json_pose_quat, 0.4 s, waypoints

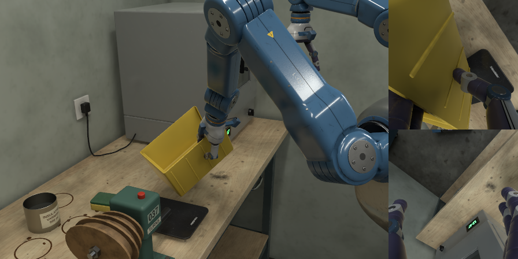R 633 -31 415, -1 0 -100, 2 100 0, 126, tips 0 -75 146, 12 74 147, -12 74 147. L 560 315 208, 45 2 -89, -89 -4 -45, 0, tips 0 7 144, 12 -12 144, -12 -5 145. Camera -410 681 701, 88 -30 -37, -33 -94 -2
{"right": {"position": [0.633, -0.031, 0.415], "rotation": [0.006, -0.011, -1.000, 0.002], "gripper": 0.126, "thumb": [0.000, -0.075, 0.146], "index": [0.012, 0.074, 0.147], "middle": [-0.012, 0.074, 0.147]}, "left": {"position": [0.560, 0.315, 0.208], "rotation": [0.169, -0.703, 0.672, -0.161], "gripper": 0.000, "thumb": [0.000, 0.007, 0.144], "index": [0.012, -0.012, 0.144], "middle": [-0.012, -0.005, 0.145]}}

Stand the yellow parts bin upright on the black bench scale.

{"right": {"position": [0.632, -0.031, 0.415], "rotation": [0.011, -0.010, -1.000, 0.003]}, "left": {"position": [0.549, 0.329, 0.179], "rotation": [0.257, -0.683, 0.679, -0.077], "thumb": [0.000, -0.021, 0.126], "index": [0.012, -0.001, 0.140], "middle": [-0.012, 0.019, 0.130]}}
